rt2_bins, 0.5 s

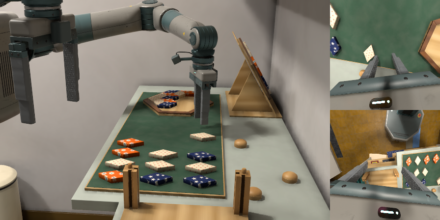R 475 -217 263, 0 0 -100, 0 100 0, 128. L 602 368 57, 0 1 -100, -58 82 1, 52. Base. Camera 940 -812 500, -35 88 -32, 93 37 0

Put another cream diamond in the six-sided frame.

0 128 128 128 128 128 128 0 143 95 126 128 128 139 152 128 128 128
